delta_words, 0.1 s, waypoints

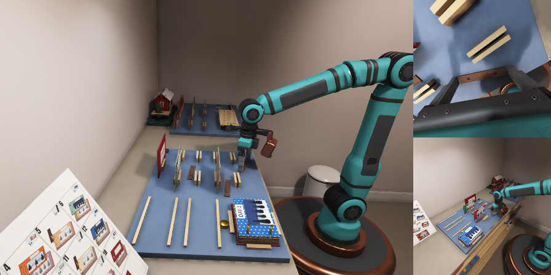R 182 501 950, 0 100 0, 38 0 92, 110. Base. Camera 532, 2 38 92, 100 -5 0

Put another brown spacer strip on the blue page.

R down 2 near 1 B500500500
